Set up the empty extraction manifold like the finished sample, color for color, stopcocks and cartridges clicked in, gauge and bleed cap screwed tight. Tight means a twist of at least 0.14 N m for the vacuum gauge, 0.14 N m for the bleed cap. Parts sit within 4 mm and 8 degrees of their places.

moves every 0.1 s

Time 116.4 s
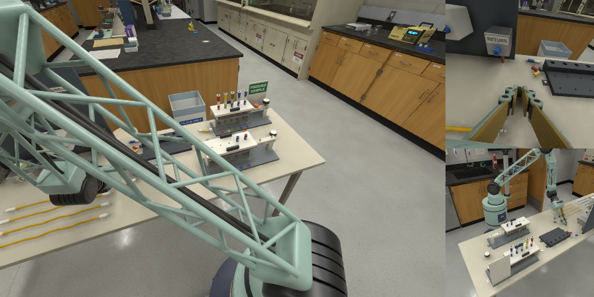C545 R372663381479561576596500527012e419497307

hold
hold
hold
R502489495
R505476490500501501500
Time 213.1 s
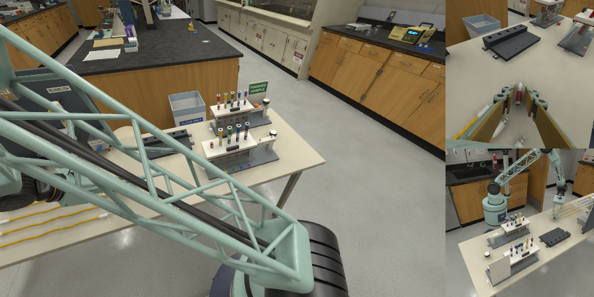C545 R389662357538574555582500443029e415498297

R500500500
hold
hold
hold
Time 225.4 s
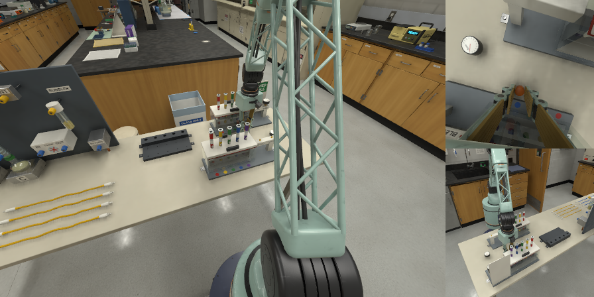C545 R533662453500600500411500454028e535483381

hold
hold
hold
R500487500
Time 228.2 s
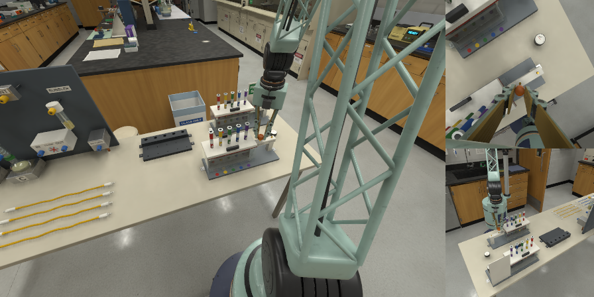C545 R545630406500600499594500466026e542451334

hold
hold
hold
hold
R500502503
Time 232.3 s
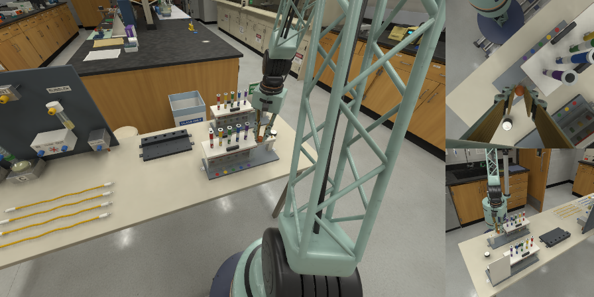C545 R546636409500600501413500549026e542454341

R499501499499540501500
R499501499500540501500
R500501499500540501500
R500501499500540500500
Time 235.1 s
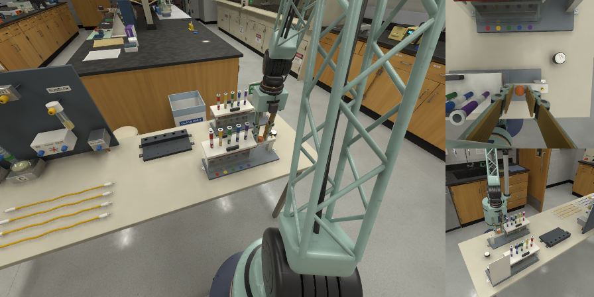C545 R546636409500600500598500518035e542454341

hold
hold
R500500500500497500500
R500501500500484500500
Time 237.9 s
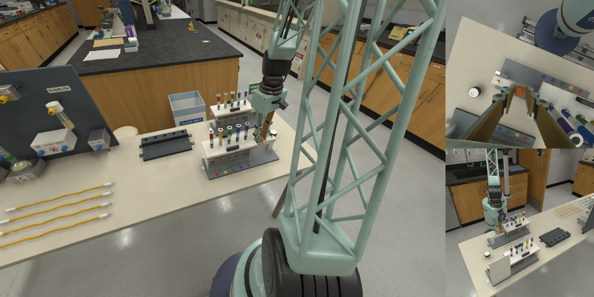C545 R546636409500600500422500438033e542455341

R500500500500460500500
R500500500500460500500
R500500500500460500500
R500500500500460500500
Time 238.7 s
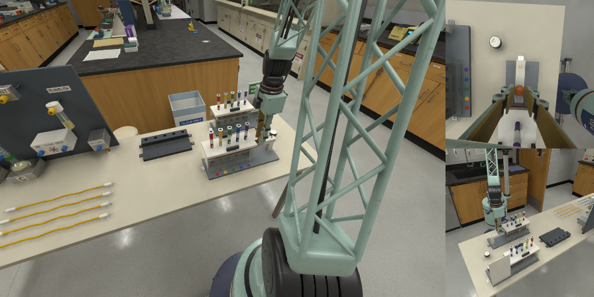C545 R546636409500600500525500403033e543455341

R500500500500460500500
R500500500500460500500
R500500500500460500500
R500500500500462500500
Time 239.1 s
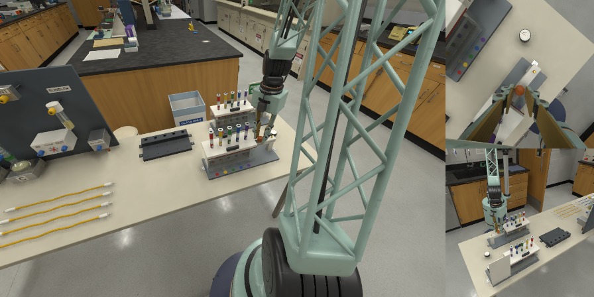C545 R546636409500600500582500442033e543455341

R500500500500466500500
R500500500500479500500
hold
hold
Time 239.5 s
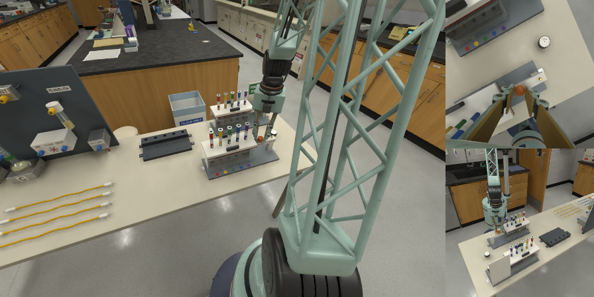C545 R546636409500600500596500472033e542455341

R500500500500501500467
hold
hold
hold
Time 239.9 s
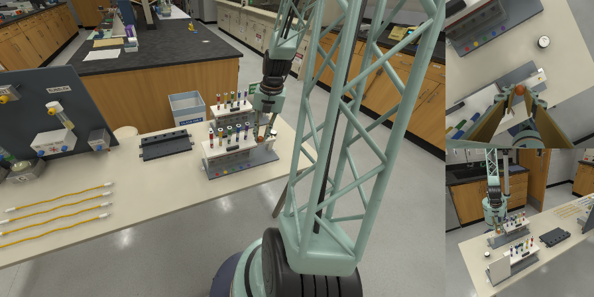C545 R546636409500600500596500472027e542455341

hold
hold
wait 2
R500500500500516500500
R500500500500533500500
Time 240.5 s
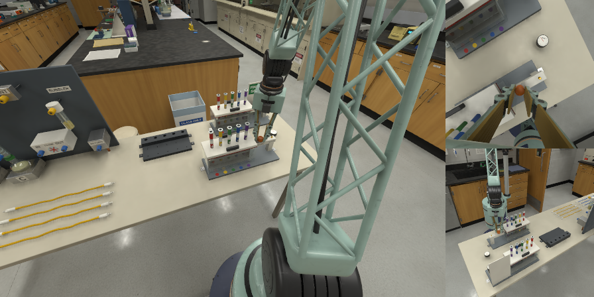C545 R546636409500600500593500462026e542455341

R500500500500540500500
R500500500500540500500
R500500500500540500500
R500500500500540500500
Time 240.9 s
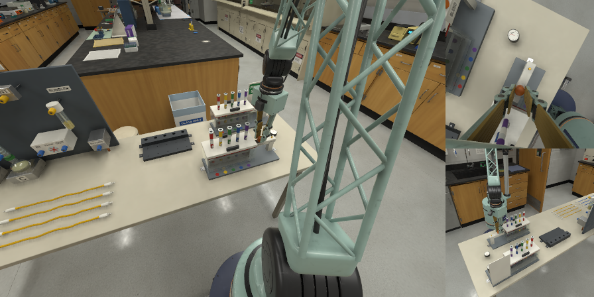C545 R546636409500600500560500420026e543455341

R500500500500540500500
R501500500500540500500
R501500500500539500500
R501500499500540500500
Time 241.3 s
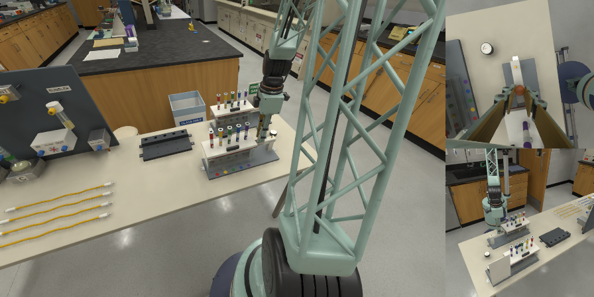C545 R546636409500600500495500400026e543455341

R501500499500540500500
R501500499500540500500
R501500499500540500500
R501500499499540500500
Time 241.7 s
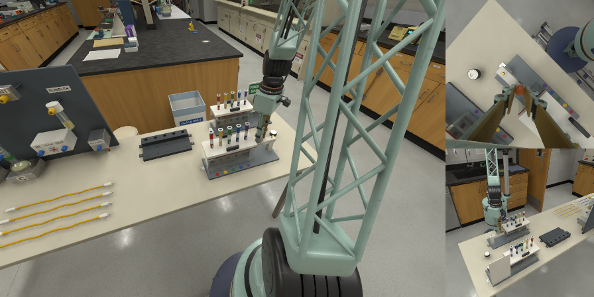C545 R546636409500600501438500422026e543455341

R500500498499540500500
R500500498500540500500
R500500498500540500500
R500500498499540500500
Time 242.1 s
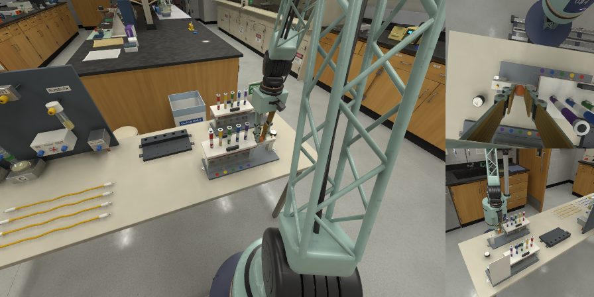C545 R546636409500600501404500472026e542454341

R500500498499540500500
R500500498499540500500
R500500498499540500500
R499500498499540501500
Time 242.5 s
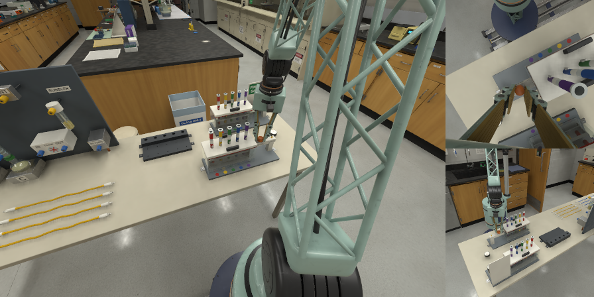C545 R546636409500600500405500533026e542455341

R499500498500540501500
R499500498500540500500
R499500498500540501500
R499500498499540501500
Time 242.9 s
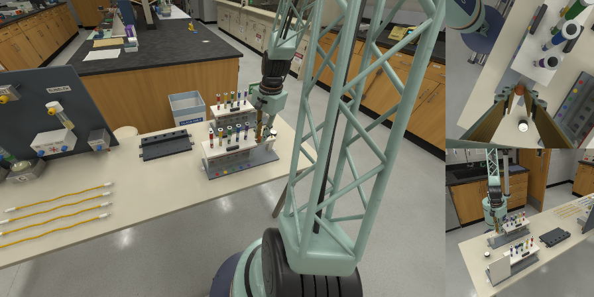C545 R546636409501600501442500581026e542455341

R499501499499540501500
R498501499500540501500
R498501499500540501500
R498501499500540500500
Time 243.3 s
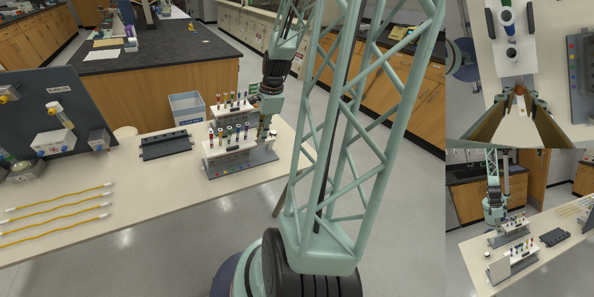C545 R546636409500600500500500600026e542455342

R498501499500540500500
R498501499500540501500
R498501500501540502500
R498501500501540501500
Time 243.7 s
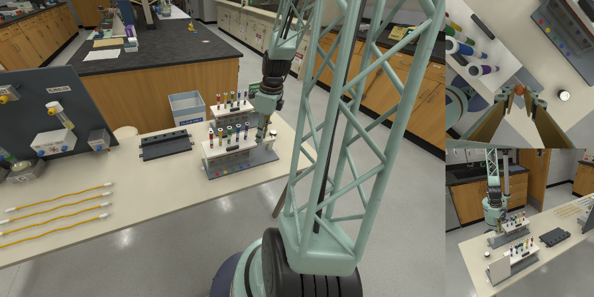C545 R546636409500600500558500582026e542455342

R499501500500540500500
R499501500500539500500
R499501500500538501500
R499501500500532500500
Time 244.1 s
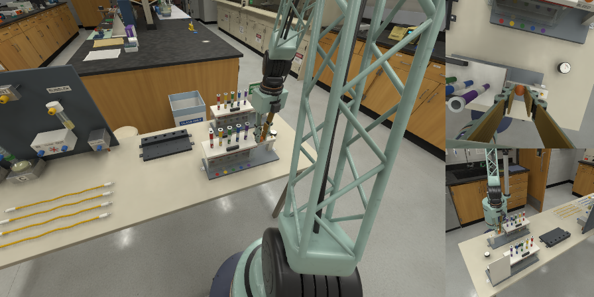C545 R546636409500600500594500534026e543455342

R499501500500518500500
hold
hold
R499500500500499500510
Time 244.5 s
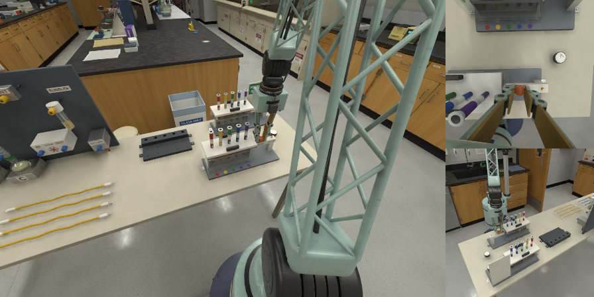C545 R546636409500600500598500518026e542455342

R499500500500499500506
hold
hold
hold
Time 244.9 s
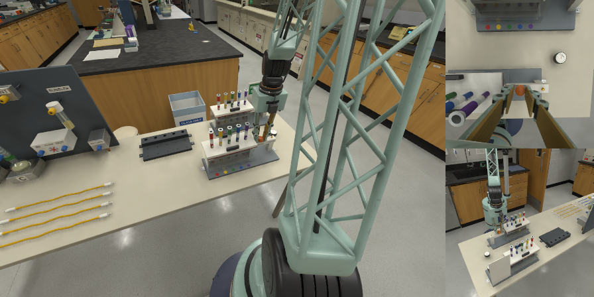C545 R546636409500600500598500519033e542455342

R500500501500488501500
R500500501500472501500
R500500500500462500500
R500500500500460500500
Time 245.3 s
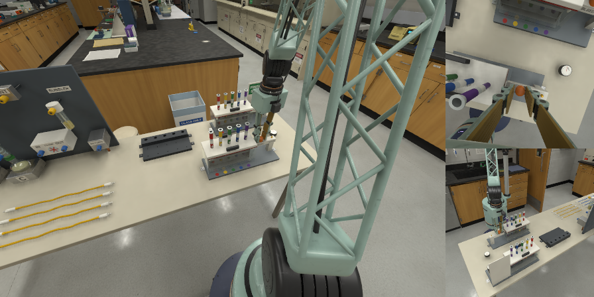C545 R546636409500600500589500545033e542455342

R500500500500460500500
R500500500500460500500
R500500500500460500500
R500500500500460500500
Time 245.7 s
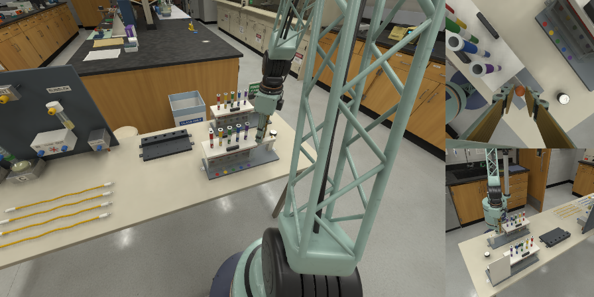C545 R546636409500600500546500589033e542455342

R500500500500460500500
R500500500500460500500
R500500500500460500500
R500500500500460500500
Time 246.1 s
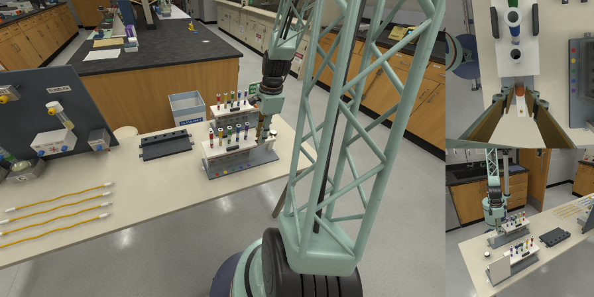C545 R546636409500600500478500598033e542455342

R500500500500460500500
R500501500500460500500
R500500500500460500500
R500500500500460500500
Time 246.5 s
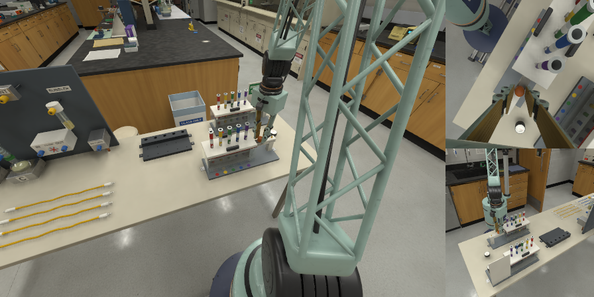C545 R546637409500600500431500572033e542455342

R500500500500460500500
R500500500500460500500
R500500499500460500500
R500500500500460500500
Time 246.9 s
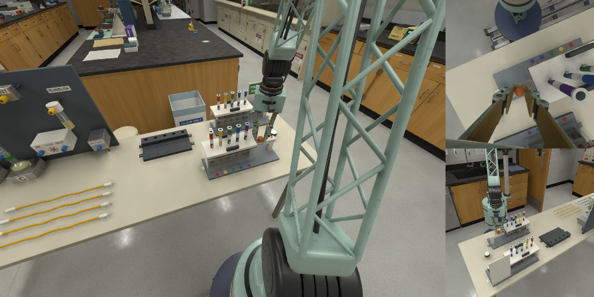C545 R546636409500600500401500511033e542455342

R500500500500460500500
R500500500500460500500
R500500500500460500500
R500500500500460500500
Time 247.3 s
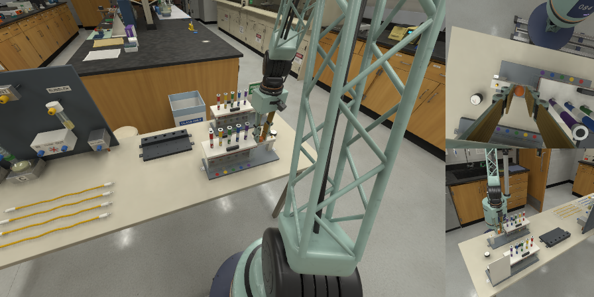C545 R546636409500600500409500458033e543455342

R501500500500461500500
R501500500500460500500
R500500500500460499500
R500500500500460499500
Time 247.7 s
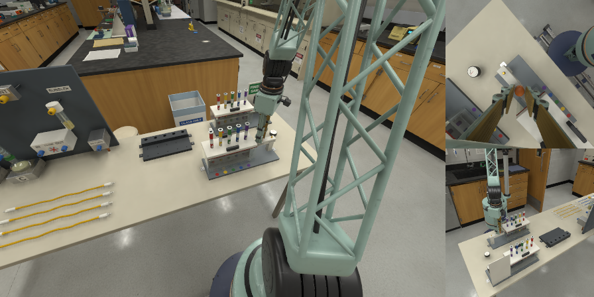C545 R546637409500600500450500413033e542455342

R500500500500460500500
R500500500500460500500
R500500500500460500500
R500500500500460500500
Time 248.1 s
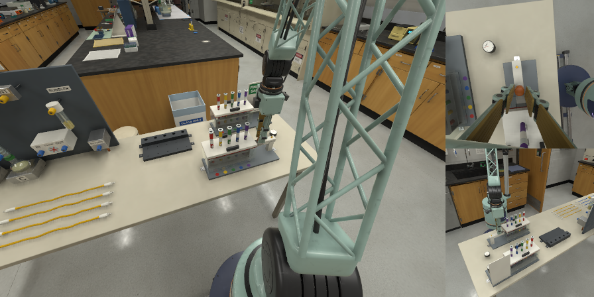C545 R546636409500600500517500401033e542455342

R500500500500460500500
R499500500500460500500
R500500500500460500500
R500500500500461500500
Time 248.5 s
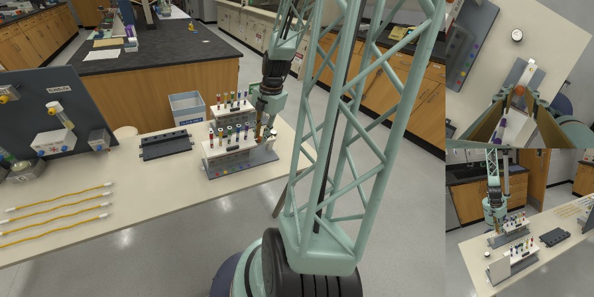C545 R546637409500600500566500425033e542455342

R500500500500462500500
R500500500500464500500
R500500500500477500500
hold
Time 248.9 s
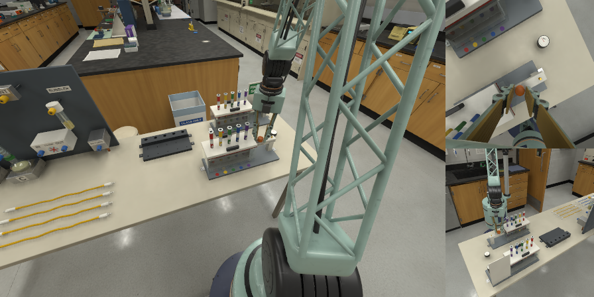C545 R546636409500600500596500472033e542455342

hold
R500500500500500500467
hold
hold
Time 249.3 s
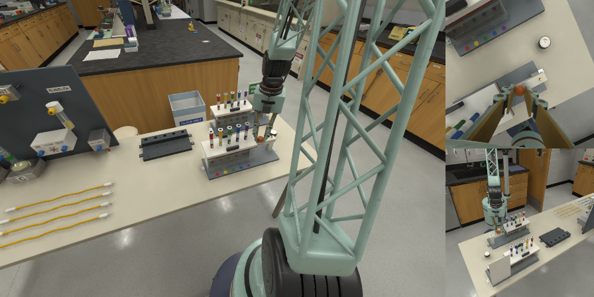C545 R546636409500600500596500473027e542455342

hold
hold
hold
R500500500500517500500
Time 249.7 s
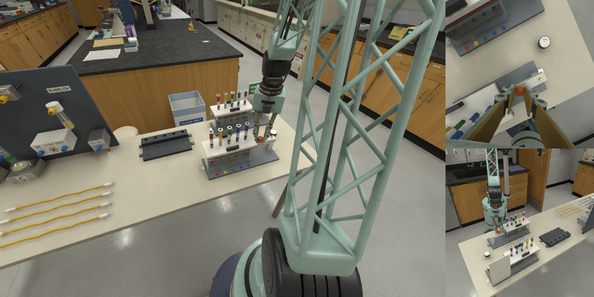C545 R546637409500600500596500473026e542455342

R500500500500534500500
R500500500500540500500
R500500500500540500500
R500500500500540500500
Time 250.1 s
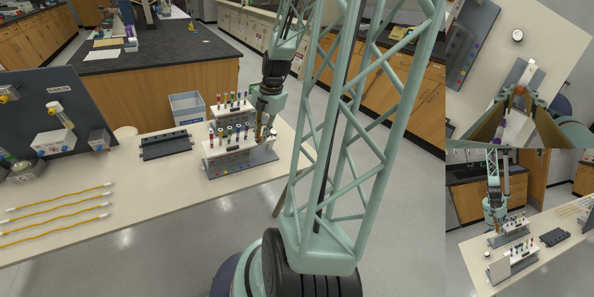C545 R546637409500600500561500420026e542455342

R500500500500540500500
R500500500500540500500
R500500500500540500500
R500500499500540500500
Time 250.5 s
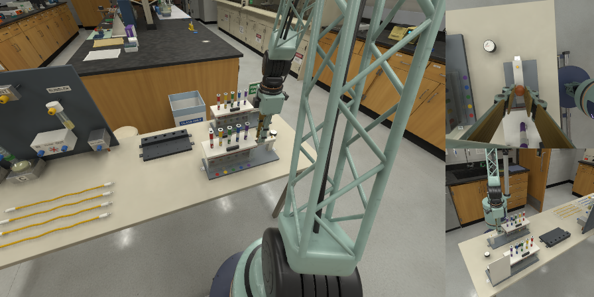C545 R546637409500600500503500400026e542455342

R500500499500540500500
R500500499500540500500
R500500499500540500500
R500500499500540500500
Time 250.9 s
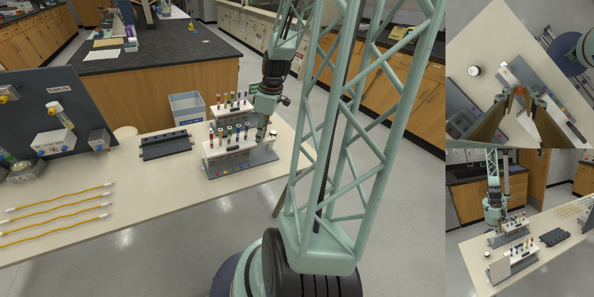C545 R546637409500600500451500413026e542455342

R500500499500540500500
R500500499500540500500
R500500499500540500500
R500500498500540500500
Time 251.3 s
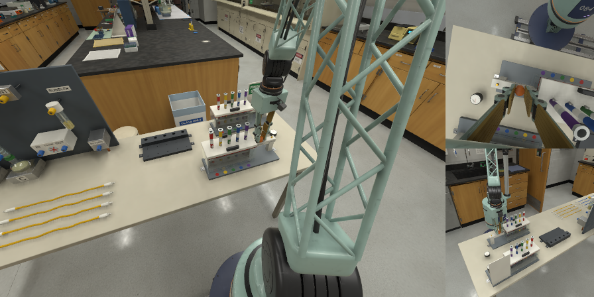C545 R546637409500600500407500464026e543455342

R500500498500540500500
R500500498500540500500
R500500498499540500500
R499500498499540500500
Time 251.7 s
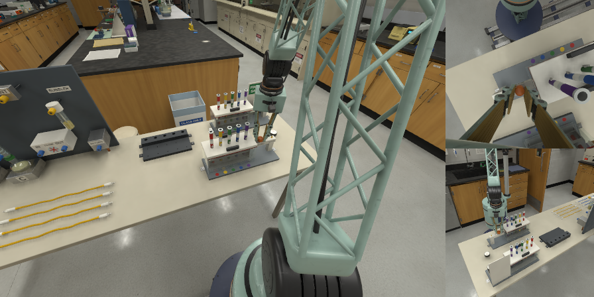C545 R546637409500600500403500525026e543455342

R499500498500540500500
R499500498500540500500
R499500499499540501500
R499500499499540501500
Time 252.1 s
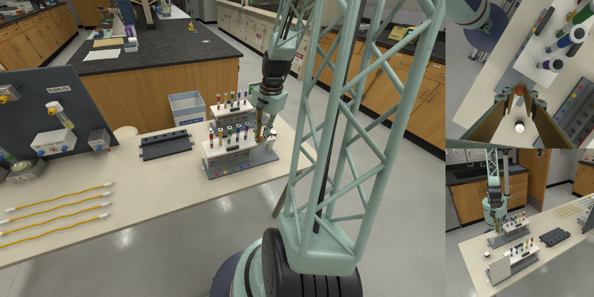C545 R546637409500600500436500577026e542455342

R499500499500540501500
R499500499500540500500
R499500499500540501500
R499500499500539501500
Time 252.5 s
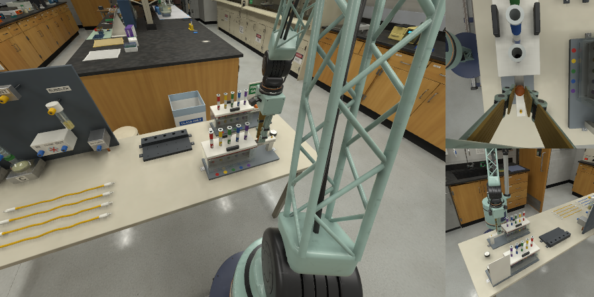C545 R546637409500600500492500600026e542455342

R499500499500539501500
R499500499500540500500
R499500499500540501500
R499500499500540501500
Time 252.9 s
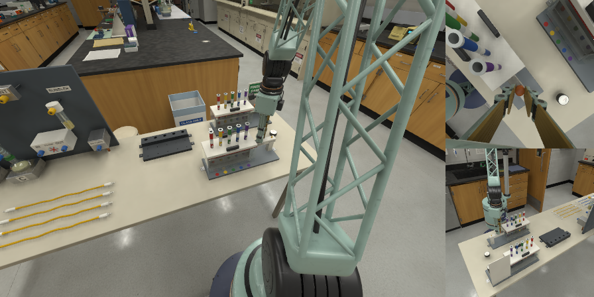C545 R546637409500600500551500586026e542455342

R499500500500540500500
R499500500499540500500
R499500500500540501500
R499500500501538501500
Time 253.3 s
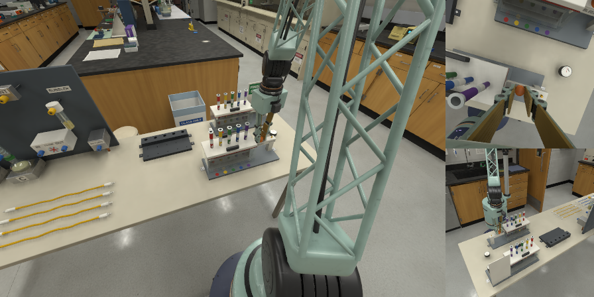C545 R546637409500600500588500548026e542455342

R499500500500532500500
R499500500499518500500
hold
hold
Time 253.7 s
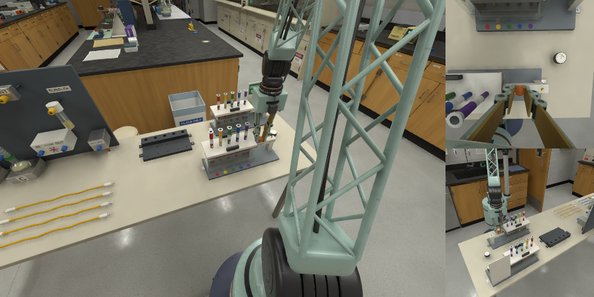C545 R546637409500600500598500519026e542455342

R499500500500500500510
R499500500500500501506
hold
R500500500
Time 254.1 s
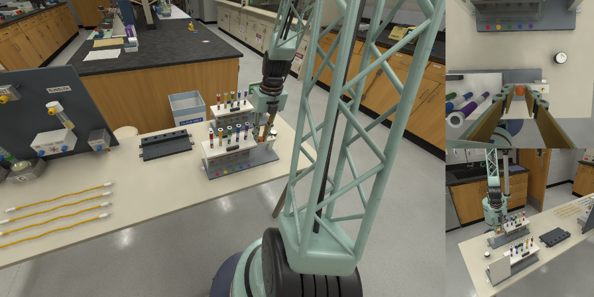C545 R546637409500600500598500519032e543455342

R500500500500499500500
R500500500500488500500
R500500500500474500500
R500500500500465500500
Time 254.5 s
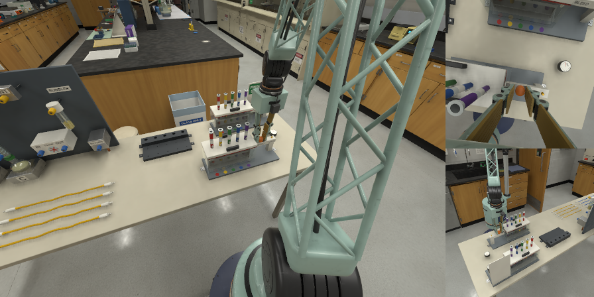C545 R546637409500600500590500544032e542455342

R500500500500461500500
R500500500500460500500
R500500500500460500500
R500500500500460500500
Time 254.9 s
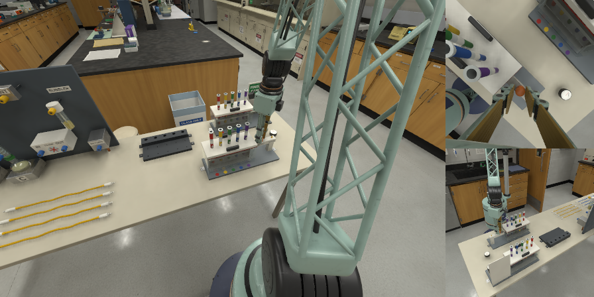C545 R546637409500600500548500588032e542455342

R500500500500460500500
R500500500500461500500
R500500500500461500500
R500500500500460500500
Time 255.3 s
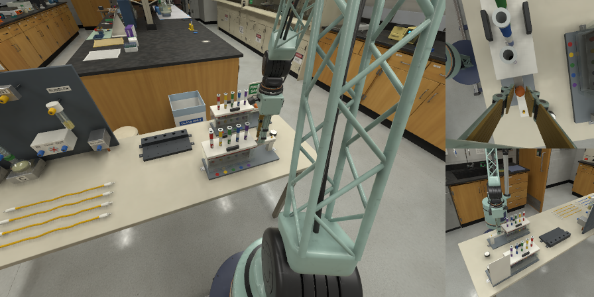C545 R546637409500600500489500599032e542455342

R500500500500461500500
R500500500500463500500
R500500500500469500500
R500500500500483500500
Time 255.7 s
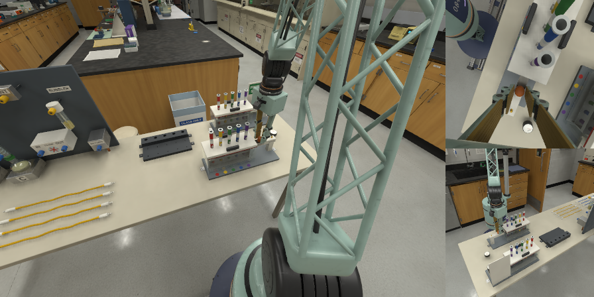C545 R546637409500600500442500582032e542455342

R500500500500495500500
hold
R500500500500500500467
hold
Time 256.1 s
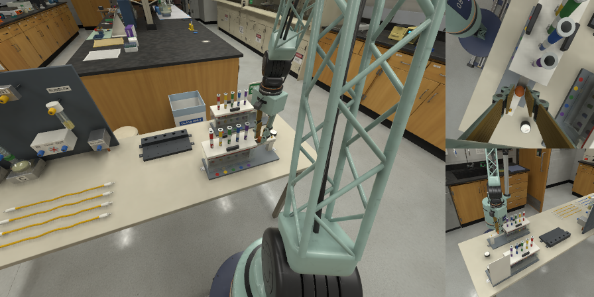C545 R546637409500600500440500580030e542455342

hold
hold
hold
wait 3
R500500500500514500500
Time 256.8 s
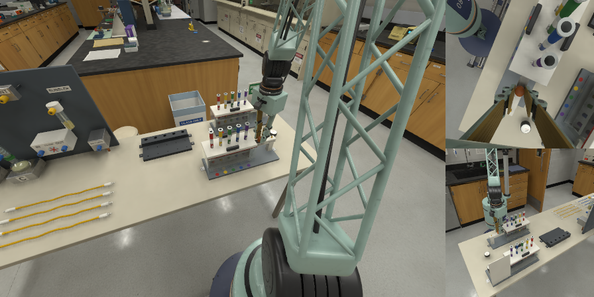C545 R546637409500600500441500580026e542455342

R500500500500528500500
R500500500500535500500
R500500500500538500500
R500500500500540500500
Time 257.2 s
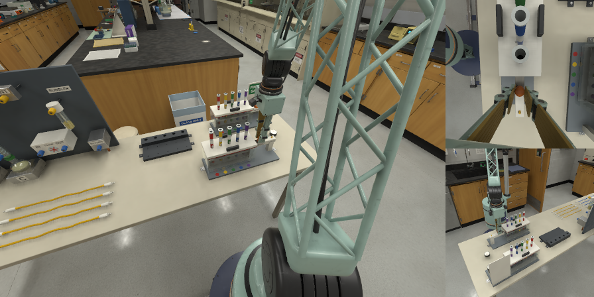C545 R546637409500600500487500599026e542455342

R500500499500540500500
R500500499500540501500
R500500499500540500500
R500500499500537500500
